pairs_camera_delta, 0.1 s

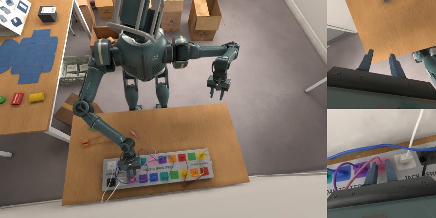R -175 387 891, 5 95 30, -99 8 -8, 21. L 302 -70 909, 12 68 72, -86 -29 42, 42. Base. Camera 1045, 4 -41 -91

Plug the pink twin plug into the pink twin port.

R: position x=+1 y=+0 z=+1 rotation rx=+1.4 ry=-0.3 rz=-0.1 grip=-21 | L: position x=+0 y=+1 z=-1 rotation rx=+0.1 ry=+0.0 rz=+0.0 | base forward=+0 left=+0 turn_left=+0.0
